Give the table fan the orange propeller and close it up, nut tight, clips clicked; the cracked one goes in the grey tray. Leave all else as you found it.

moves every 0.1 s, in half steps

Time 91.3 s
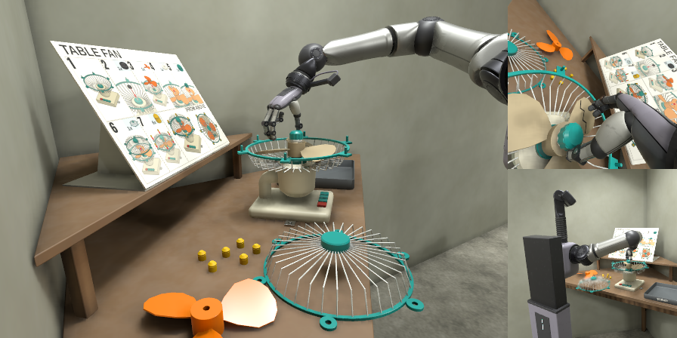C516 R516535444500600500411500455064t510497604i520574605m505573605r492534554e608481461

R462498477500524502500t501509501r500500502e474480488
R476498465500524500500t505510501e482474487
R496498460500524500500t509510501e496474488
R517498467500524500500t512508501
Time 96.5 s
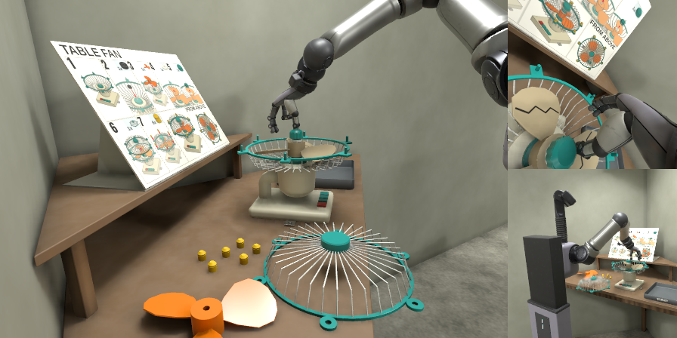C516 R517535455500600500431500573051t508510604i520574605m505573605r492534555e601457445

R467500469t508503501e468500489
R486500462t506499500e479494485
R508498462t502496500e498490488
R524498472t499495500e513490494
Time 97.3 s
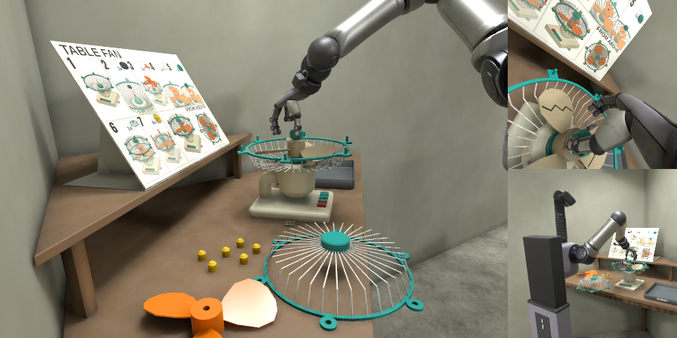C516 R519535448500600500432500573059t518503605i520574605m505573605r492534555e601455443

R522498525t490496499
R509498531t491501499
R497498531t492504500
R482498529t495506500
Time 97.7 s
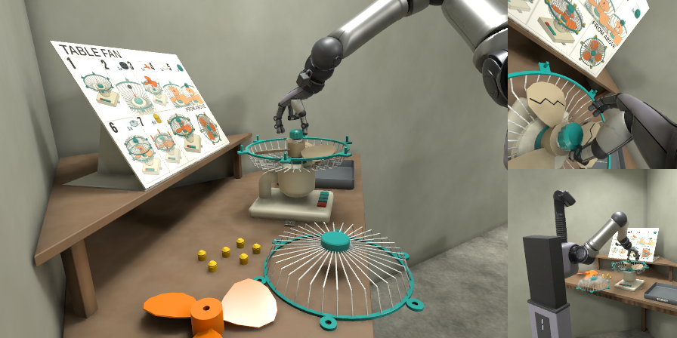C516 R521535452500600499432500573063t509498604i520574605m505573605r492534555e604456444

R473500524t499507500
R465500511t502507500
R461500496t505507501
R466498477t507505501
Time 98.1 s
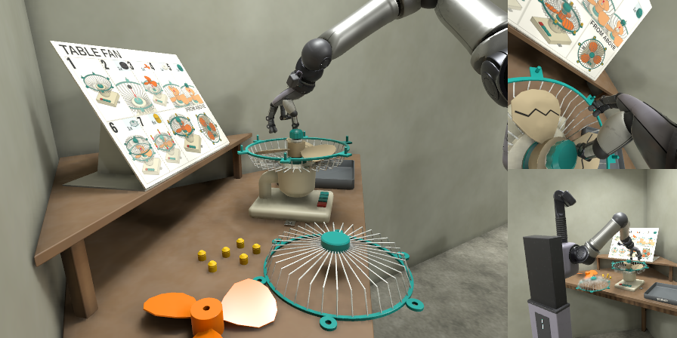C516 R516535455500600500431500573053t505508603i520574605m505573605r492534555e600457444

R476498463t508501501
R496498458t508498501e488494490
R517498463t506495501e505492495
R531498475t503494500e520492501
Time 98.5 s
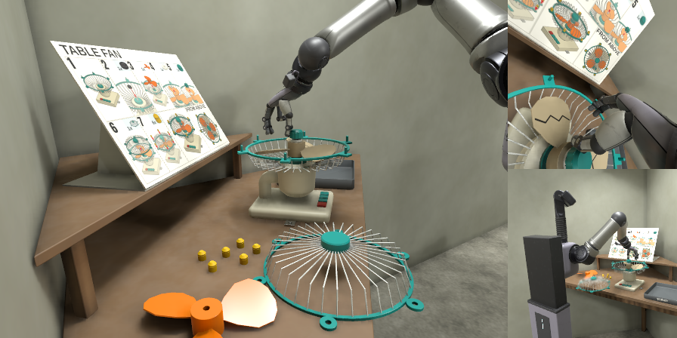C516 R515535449500600500432500573050t517511605i520574605m505573605r492534555e597456442

R536500484t500492500e527494502
R536500497t497493500e527496506
R533498507t494492500e528500510
R527498518t491494499e526504512
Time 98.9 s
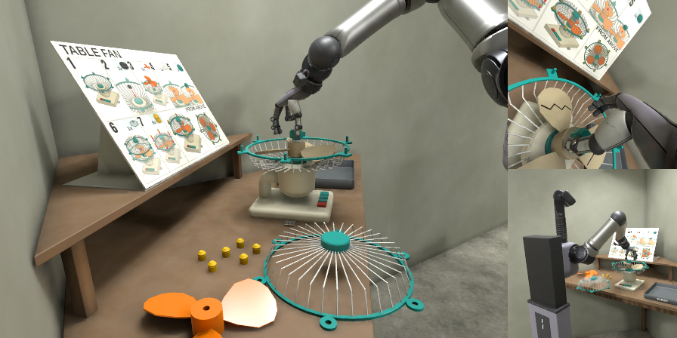C516 R520534448500600500432500573060t520502605i520574605m505573605r492534555e602455443

R516498528t490498499
R503500532t490502499
R490498530t491505500
R476498526t494507500
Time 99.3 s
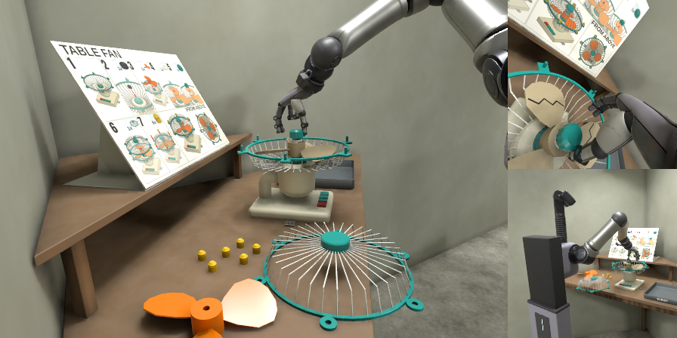C516 R521535453500600499432500573062t507499603i520574605m505573605r492534555e604456445

R467498521t499508500
R461498508t503508501
R462498488t506507501
R471500470t508504501
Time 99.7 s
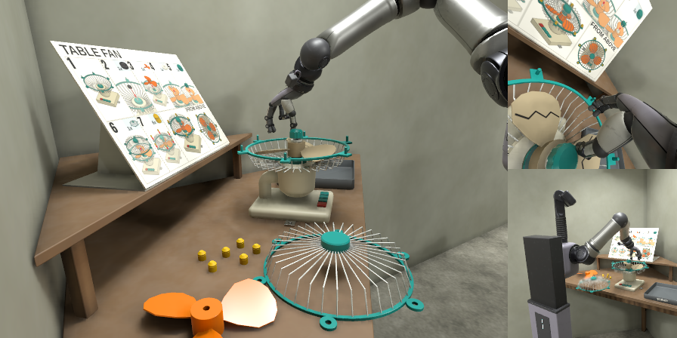C516 R515534454500600500431500573052t506510604i520574605m505573605r492534555e600457444

R488498459t508500501
R506498459t508496501
R523498466t505493500e512492496
R533498479t501492500e521494503
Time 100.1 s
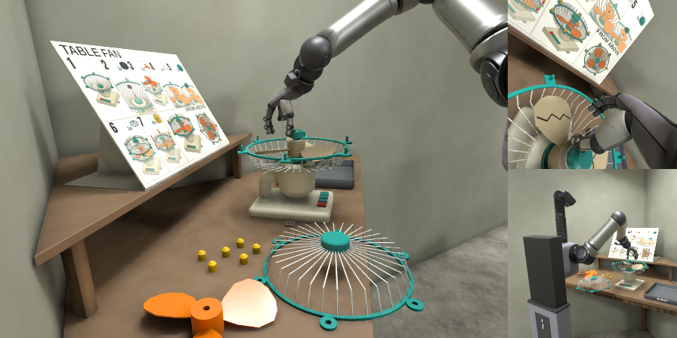C516 R515534448500600500432500573051t518510605i520574605m505573605r492534555e598455442

R537500492t498492500e528498508
R535500503t495492500e528500508
R528500514t493494499e526502510
R521500517t491497499e520504511
